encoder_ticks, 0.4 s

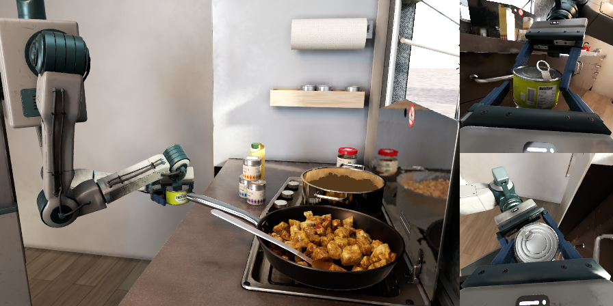R joints -8 -11 115 27 -89 -64, 447 -61 858, 29 61 -74, 90 -43 1, 82. L joints 0 -11 77 80 -85 77, 446 -65 826, 4 -100 0, -100 -4 0, 110. Torso joints 829. Camera -113 -1245 1336, 53 81 -26, 83 -55 0
1958,1920,3359,2359,1034,1319,82,2047,1924,2925,2956,1079,2923,110,829

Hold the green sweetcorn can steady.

1958,1920,3360,2359,1034,1320,72,2047,1923,2924,2956,1080,2923,73,829
